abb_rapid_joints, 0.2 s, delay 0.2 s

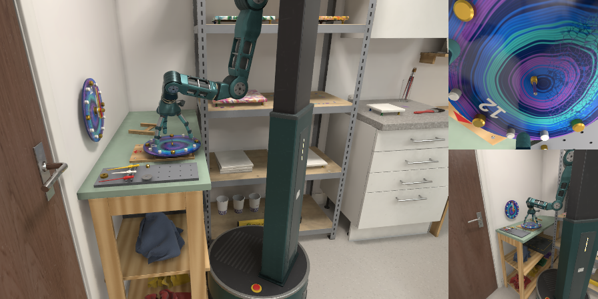R joints -56 5 101 -41 -100 -104, 325 234 932, 0 -1 -100, -87 50 0, 145, tips 0 -75 156, 72 42 153, -73 42 153. Torso joints 826. Base. Camera -449 1109 1330, 47 -80 -38, -86 -50 0
MoveAbsJ [-55.8,5.2,100.8,-40.7,-99.6,-103.9], vmax, fine, tool0;
g_MoveTo 145.0;
Set_thumb [0.0,-74.9,155.9];
Set_index [72.5,41.8,152.9];
Set_middle [-72.6,41.9,152.5];
Set_torso [825.9];
Set_base [0.0,0.0,0.0];

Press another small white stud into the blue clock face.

MoveAbsJ [-55.1,3.4,101.8,-37.9,-91.1,-112.5], vmax, fine, tool0;
g_MoveTo 147.5;
Set_thumb [0.0,-84.4,152.3];
Set_index [73.0,42.6,152.9];
Set_middle [-72.8,41.7,152.4];
